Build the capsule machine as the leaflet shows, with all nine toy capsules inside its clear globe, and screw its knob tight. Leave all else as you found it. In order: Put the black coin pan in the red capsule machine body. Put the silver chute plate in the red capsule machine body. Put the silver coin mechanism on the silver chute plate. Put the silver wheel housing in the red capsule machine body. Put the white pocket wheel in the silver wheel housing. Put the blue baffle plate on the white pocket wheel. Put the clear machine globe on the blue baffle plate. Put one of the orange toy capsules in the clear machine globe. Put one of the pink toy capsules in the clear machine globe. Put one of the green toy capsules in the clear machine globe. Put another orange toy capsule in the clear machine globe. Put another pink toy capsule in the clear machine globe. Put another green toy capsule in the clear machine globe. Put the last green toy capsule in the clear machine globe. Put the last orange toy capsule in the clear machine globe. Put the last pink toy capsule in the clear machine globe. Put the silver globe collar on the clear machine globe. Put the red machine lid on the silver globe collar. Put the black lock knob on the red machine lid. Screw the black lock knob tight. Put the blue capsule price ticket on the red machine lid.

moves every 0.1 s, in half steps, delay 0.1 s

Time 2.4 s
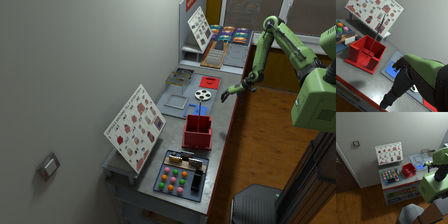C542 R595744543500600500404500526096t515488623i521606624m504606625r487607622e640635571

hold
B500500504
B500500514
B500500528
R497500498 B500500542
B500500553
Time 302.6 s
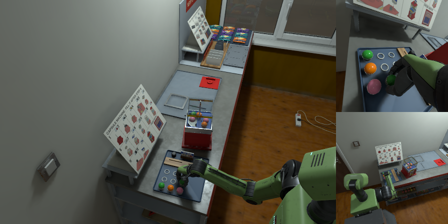C542 R513795432495598482452514587030t514524624i524568625m506571625r490540559e596765399

R505478516503504499500
R509458533506506497500r500501499
R514440549511508497500
R516428557512510495500
R518420563514512496500
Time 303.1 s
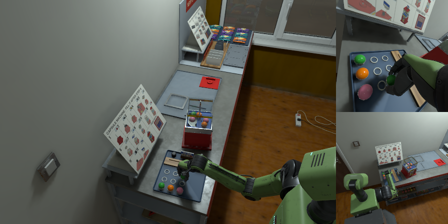C542 R516785440496599488456509589030t515524624i524568625m506571625r490542557e595762407

R520416566515512494500
R523414566515512494500
R523414566515512494500
R523414566514512496500
R524414564514512496500
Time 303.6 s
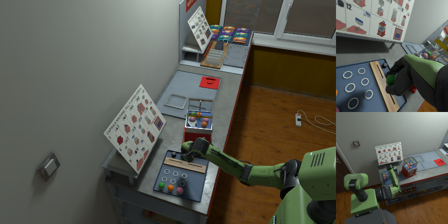C542 R521763458500600500466500594030t515524624i524568625m506571625r490542557e591752421

R527414563514512496500
R528414564514512496500
R528416564513512498500
R529416562513512498500
R532416561511512497500
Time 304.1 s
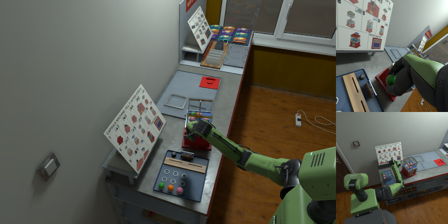C542 R528741475503599512477489597030t515524624i524568625m506571625r490542557e590739434

R534420562510514499500
R536428562508514498500
R542440565506514497500
R547450568503516495500
R554464571499520493500
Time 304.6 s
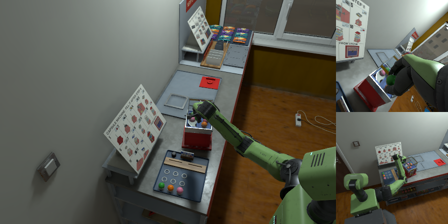C542 R537722491507598518489483598030t515524624i524568625m506571625r490542557e591726443

R560476573493522492500
R554496567486522492500
R539518556480520495500
R521540548479516497500t500509498r500501499
R507556541478514499500t500510498i500495500m500496500
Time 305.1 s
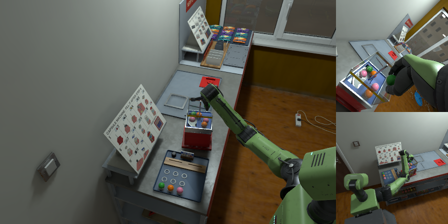C542 R550721508515599503507496600030t515524624i524568625m506571625r490542557e590716447

R498564533477510501500t501511497i500494499m499495499
R494562527478508502500t501510498
R495552518486506501500t501511498i499493499m500494499
R496540511490504501500
R498524508495502502500t501506499i499497499m500497499
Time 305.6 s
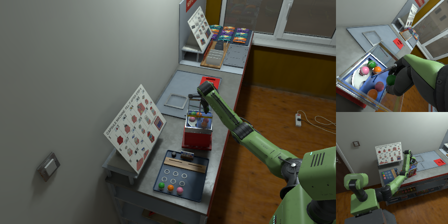C542 R550736515514598484515514598029t514525624i524568626m506570625r490543556e584713447

R498510503t500501500i500500499m499500500
Rt500499500i500502500m499502500
Rt500498500i500503500m500503500
Rt500497499i500504500m500504499
R500500500t500494500i500507500m500506500r500499502
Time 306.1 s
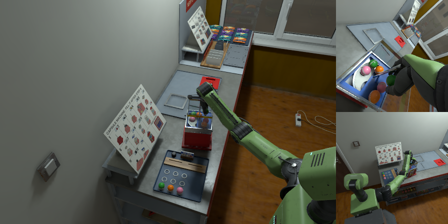C542 R549738515514597482515516598034t514523624i524571625m506573626r490543556e584713447

Rt501494500m500504500r500499505
Rm501502500r500499505
Rr500499505
Rr500499505
Rr500499504
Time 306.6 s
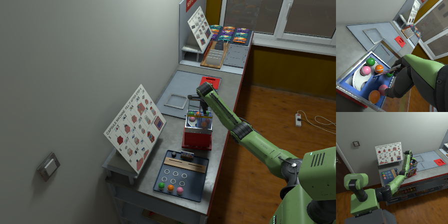C542 R549738515514597482515516598046t515517624i524577625m506577625r490541563e584713447

hold
hold
hold
hold
hold
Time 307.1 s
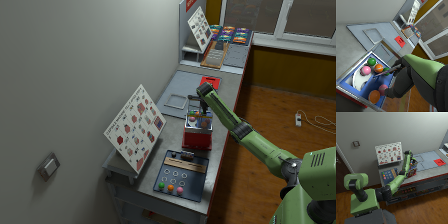C542 R549738515514597482515516598046t515516624i524577625m506577625r490540566e584713447

hold
R491482500503496504500
R481462501505492507500
R469442503508488511500
R458432502511484513500
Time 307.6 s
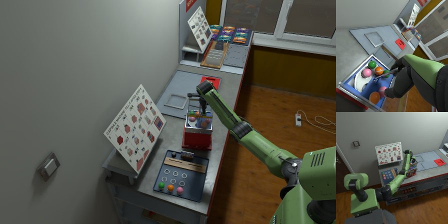C542 R546732516510598486510513599046t515516624i524577625m506577625r490540566e582710447

R444438494513482514500
R433454481511482513500
R423472461508484511500
R418484445506484510500
R423498436502486508500
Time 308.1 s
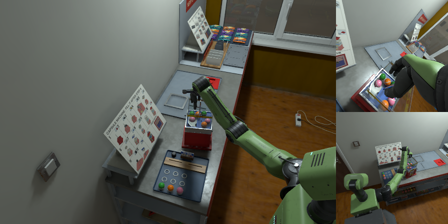C542 R528721509501600495493505600046t515516624i524577625m506577625r490540566e575710443

R431510434501488507500
R439524434500490504500
R443538434500490504500
R448552429498490503500
R451560427496490503500
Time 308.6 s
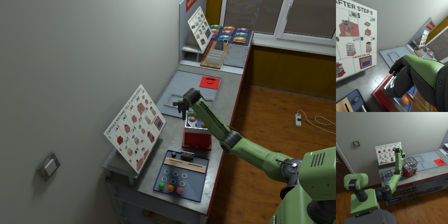C542 R512729492496600496483504598046t515516624i524577625m506577625r490540566e569721436

R455564424496490503500
R457566425495490504500
R460568425495490504500
R462568424494490506500
R465568423496488507500
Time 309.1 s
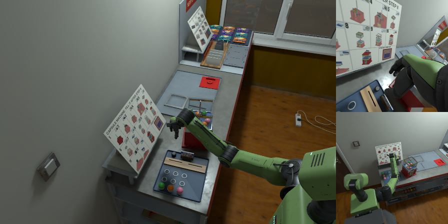C542 R501746472493599491474507596046t515516624i524577625m506577625r490540566e569735425

R465566423493488508500
R466566421493488508500
R468568422492488509500
R471570422492488509500
R471568422492488509500
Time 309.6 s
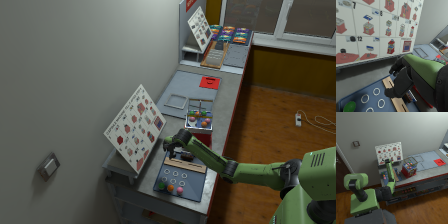C542 R493764452487598485463509592046t515516624i524577625m506577625r490540566e571748413

R472566420491488509500
R473564421491488509500
R477558430492488509500
R481550439492490509500
R486540451493492508500
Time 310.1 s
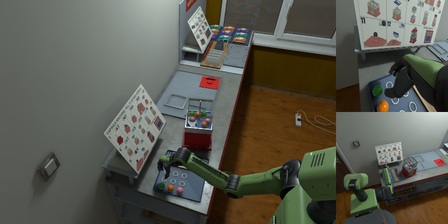C542 R487779433481595476452512587046t515516624i524577625m506577625r490540566e573757400

R489532462495494504500
R494516478
R498506492
hold
hold
hold
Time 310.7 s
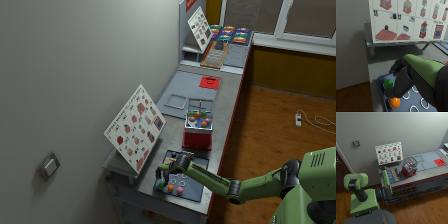C542 R485784428480594474450513585046t515516624i524577625m506577625r490540566e574758396

hold
hold
R499500502
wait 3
R499516497499500502500
R499534497
R499544497
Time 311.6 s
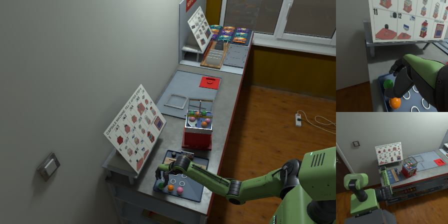C542 R485787428480594473450513585046t515516624i524577625m506577625r490540566e575759395

R498540499499500502500
R499536497
R501528498499500502500
R500514500
R500504500
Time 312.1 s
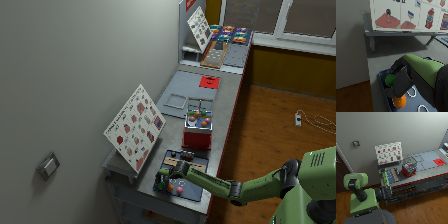C542 R485795427479594473450513585046t515516624i524577625m506577625r490540566e577760394

hold
Rt500504500i500495500m500496500
Rt500505500m500495500
Ri500495500m500495500
Rt500504500i500495500m500495500
Rt500504500i499494500m500495500
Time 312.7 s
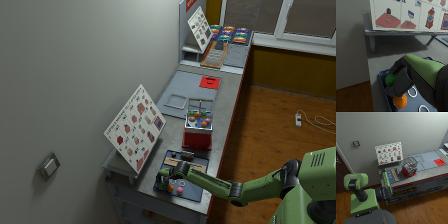C542 R485795427479594473450513585035t515521624i524571626m506572625r490540566e577760394

Ri499494500m500495500
Rt500499500i500499500m500499500
Rt500504499i500498499m500499499
Rt501509498i499496498m500497498r500500497
Rt501512498i499495499m500495499
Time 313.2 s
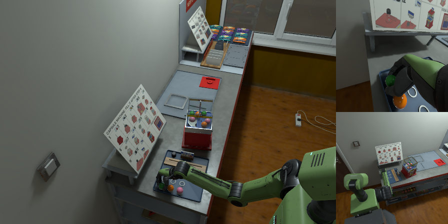C542 R485795427479594473450513585031t515523624i524568625m506569625r490541565e577760394

Rr500500497
Ri499494499m500495499r500500497
hold
Rr500500497
Rr500501497
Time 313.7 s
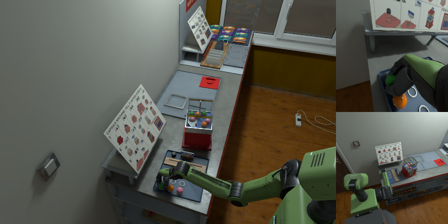C542 R485795427479594473450513585030t515524624i523568626m507569625r490541560e577760394

R501498503
R506486510501502498500r500501498
R511474522502504497500
R516460537505506496500r500501498
R522448547507508492500
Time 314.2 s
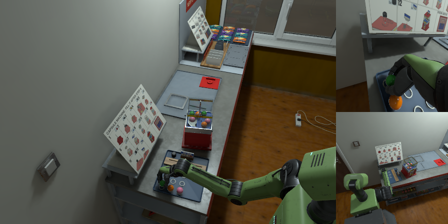C542 R487790432480595475452513587030t515524624i523568625m507569625r490542557e577759397

R529436555508508491500
R532428561509510489500
R536424563509512489500
R537424564509512489500
R540424564509512489500
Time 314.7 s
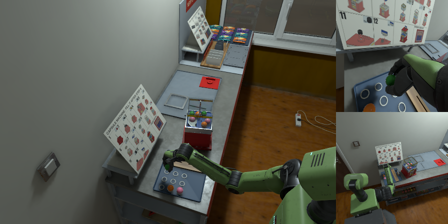C542 R496772448487598484462510592030t515524624i523568625m507569625r490543556e576753409

R540424564510512490500
R540424564510512490500
R541424562508512491500
R541424562508512491500
R544424561509510491500
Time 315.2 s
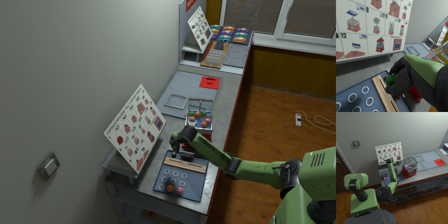C542 R506752464494600492473506596030t515524624i523568625m507569625r490543556e575743422

R546424560509510491500
R546424560507512492500
R546426560507512492500
R549428560508510493500
R551432561507510495500
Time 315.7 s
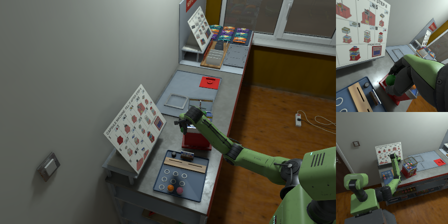C542 R518733480500600500482500598030t515524624i523568625m507569625r490543556e576731434

R553436562506512494500
R553442562506512494500
R555450561504512493500
R563456563502512492500
R570460564499514493500
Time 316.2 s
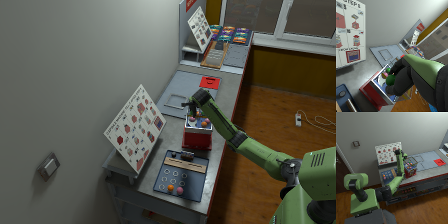C542 R533718497506600503493498600030t515524624i523568625m507569625r490543556e580719443

R575468563498516492500t500510498i500494499m499495498r500501500
R573484557495516493500
R559516549491516491500
R543550542487514490500
R523572533484512491500
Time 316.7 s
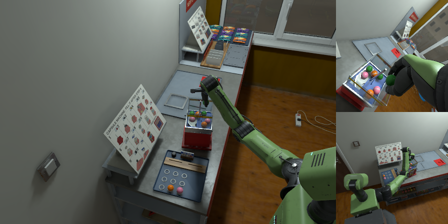C542 R549719511513599494507505600029t515524624i524567626m506568625r490544556e586711448

R509578525487510495500
R497570517489508499500
R494560510491506500500
R493544508493504501500
R494532506t500508498i499496499m500496499
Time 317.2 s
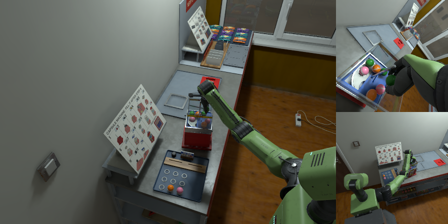C542 R550736515514597483514515598029t515524624i524567626m506568625r490544556e584712447

R496516503t500503500i500499500m500499500
R498506499500500500500t500499500i500501500m500501500
Rt500498500i500502500m500502500
Rt500497500i500503500m500503500
Rt500496500i500504500m500504500
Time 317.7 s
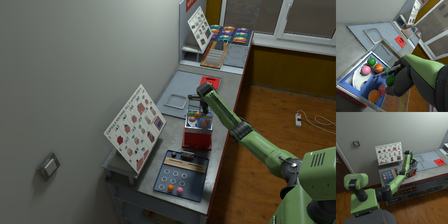C542 R549738515514597482514516598034t514521624i524570626m506571625r490544556e584712447

Rt500495500i500508500m500506500r500498504
R500500500r500497506
Rt501498500r500497507
Rr500499505
Rr500500504
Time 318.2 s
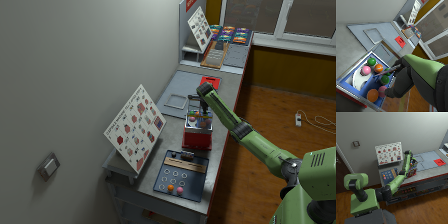C542 R549738515514597482514516598046t515516624i524577626m506577625r490540563e584712447

hold
hold
hold
hold
hold
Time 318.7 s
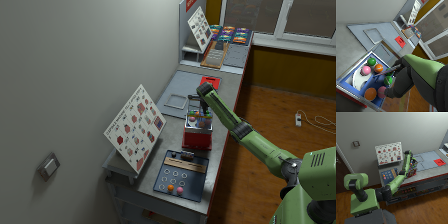C542 R549738515514597482514516598046t515516624i524578626m506577625r490540566e584712447

hold
R491482500503496504500
R481462501506492506500
R469442503510488510500
R458434502513484514500
R445440492513482514500
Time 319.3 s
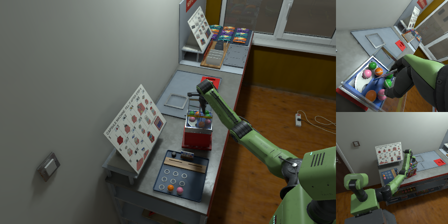C542 R545729516510599488507511599046t515516624i524578626m506577625r490540566e582709447

R438454476512484511500
R435470452509486509500
R436484430504486505500
R442496415503488504500
R450502410501490503500
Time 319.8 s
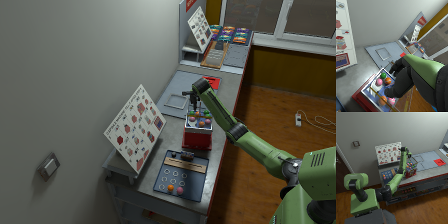C542 R528721505503600497492503600046t515516624i524578626m506577625r490540566e576714442

R455516413499490502500
R458528419498490503500
R461544423498490503500
R462556424496490503500
R464566425496490503500
